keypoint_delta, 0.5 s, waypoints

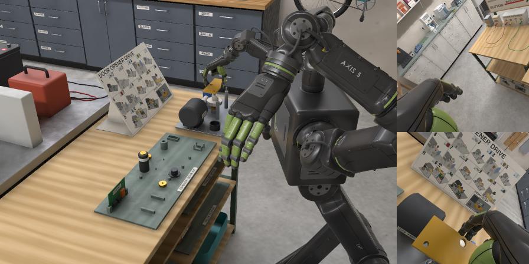R 62 771 1705, 0 100 -2, -93 1 38, 53, tips 16 12 125, 24 81 125, 6 81 125, -10 43 56, -22 42 51. L 85 431 676, 0 100 -1, 74 1 68, 96, tips 15 12 123, 21 -106 124, 4 -106 125, -13 -107 122, -28 -104 102. Base. Camera 939, -1 51 86, 100 1 0

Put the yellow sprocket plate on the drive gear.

R520514533487501506514501495t503537490i499482497m499481495r500500500l501500500 L500500500 B500500500
